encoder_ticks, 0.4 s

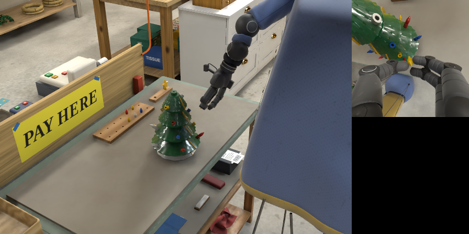R joints 115 79 -146 133 -35 -19 -143, 543 -372 182, 35 29 -89, 8 -96 -28, 4, tips 0 -14 158, 15 13 160, -15 10 159. Torso joints 864. Base. Camera -151 899 1070, 46 -70 -54, -85 -53 -3
3359,2951,385,3562,1653,1829,419,4,0,-14,158,15,13,160,-15,10,159,864,0,0,2048

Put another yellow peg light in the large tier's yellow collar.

3238,2920,447,3580,1713,1762,347,2,0,-14,158,15,12,160,-15,10,159,863,0,0,2047
